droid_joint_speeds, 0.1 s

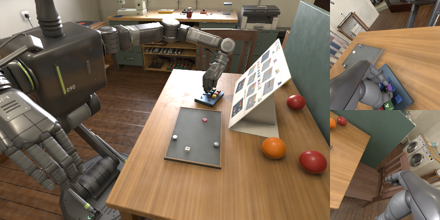R joints 103 73 -56 127 -96 98 -128, 410 -293 289, 0 0 -100, 100 0 0, 96, tips 15 -12 123, 21 106 124, 4 106 125, -13 107 122, -28 104 102. L joints 95 67 -98 64 129 -92 -113, 451 461 42, 0 0 -100, 27 96 0, 5, tips 15 -32 125, 16 -60 126, 6 -44 71, -10 -40 63, -22 -39 58. Torso joints 189. Camera 704 -387 560, -42 68 -60, 87 50 -4

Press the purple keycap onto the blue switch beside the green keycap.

[0.00, 0.00, 0.00, 0.00, 0.00, 0.00, 0.00, 0.00, 0.000, 0.000, 0.000, 0.000, 0.000, 0.000, 0.000, 0.000, 0.000, 0.000, 0.000, 0.000, 0.000, 0.000, 0.000, 0.04, 0.01, 0.02, 0.02, -0.01, -0.04, 0.04, 1.00, 0.000, 0.000, 0.000, 0.000, 0.000, 0.000, 0.000, 0.000, 0.000, 0.000, 0.000, 0.000, 0.000, 0.000, 0.000, 0.000]
